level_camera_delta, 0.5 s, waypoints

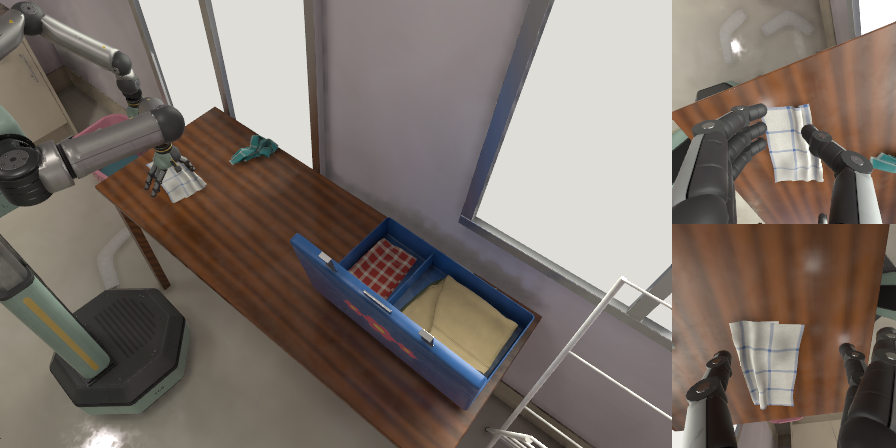R -578 1341 1206, 0 100 -1, -72 -1 -69, 126, tips 0 -73 146, 23 99 132, 0 73 147, -23 98 133. L -715 1327 1423, 1 100 0, 91 0 42, 39, tips 0 30 145, 23 -28 147, 0 -28 147, -23 -28 147. Base. Camera 1452, 0 80 60, 100 0 0

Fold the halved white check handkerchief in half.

R499503500500500500488t500508499i500503497m500491499r500504496 L500500500500500500501t500500500i500500500m500500500r500500500
